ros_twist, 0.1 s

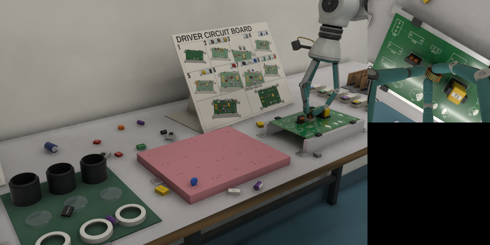R 282 -638 67, 10 15 -98, -44 -88 -18, 13, tips 0 -12 198, 12 5 200, -12 6 199. Base. Camera 81 426 457, 46 -80 -38, -87 -50 0

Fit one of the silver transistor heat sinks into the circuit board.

twist: {linear: {x: 0.000, y: 0.000, z: 0.000}, angular: {x: 0.00, y: 0.00, z: 0.00}}
gripper: {position: 0.019}
thumb: {thumb_x: 0.000, thumb_y: -0.015, thumb_z: 0.005}
index: {index_x: 0.000, index_y: 0.000, index_z: 0.000}
middle: {middle_x: 0.000, middle_y: 0.000, middle_z: 0.000}
cmd_vel: {linear: {x: 0.000, y: 0.000}, angular: {z: 0.00}}
